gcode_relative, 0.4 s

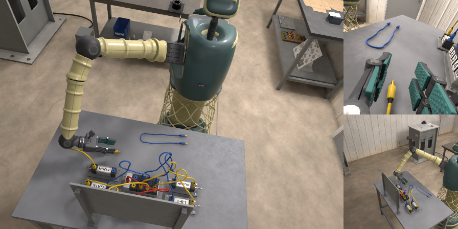R 623 -480 75, -17 93 -34, 98 18 0, 42. Base. Camera 1301 -244 1299, -61 5 -79, -6 99 11

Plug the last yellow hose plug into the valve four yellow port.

G91 G1 X-2.8 Y0.6 Z-34.3 A0.1 B0.0 C3.6 S30.7
